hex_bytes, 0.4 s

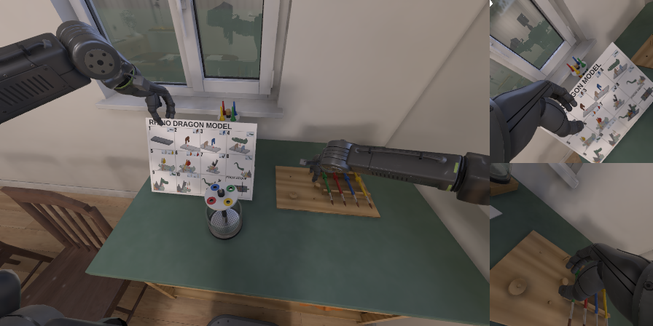R 251 472 426, 0 100 0, 26 0 97, 31, tips 12 18 105, 20 61 105, 5 61 106, -8 34 55, -18 33 50. L -222 245 433, 0 100 0, -31 0 -95, 26, tips 13 -20 104, 20 -59 105, 5 -58 105, -8 -34 56, -18 -33 50. Base. Camera 1395, 0 69 72, 100 0 0

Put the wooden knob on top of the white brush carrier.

5F599199B7FD8149349DA8008008008008008008008008008008008008008008008047FF7FF800800800ADC800800800800800800800800800800800800800800800800800800
